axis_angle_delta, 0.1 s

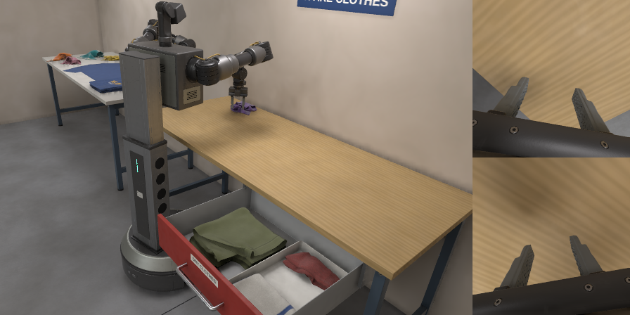R 527 -101 279, 0 0 -100, 47 -88 0, 55. L 457 249 318, 0 0 -100, -90 -44 0, 66. Base. Camera -1178 -1366 968, 72 53 -44, 61 -79 4

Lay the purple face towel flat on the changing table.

right position: 0.9 -0.3 0.5; rotation: 0.00 0.00 -1.00 10.0
left position: 1.9 -0.9 0.0; rotation: -0.01 -0.73 0.68 0.7
base: 0.0 0.0 0.0
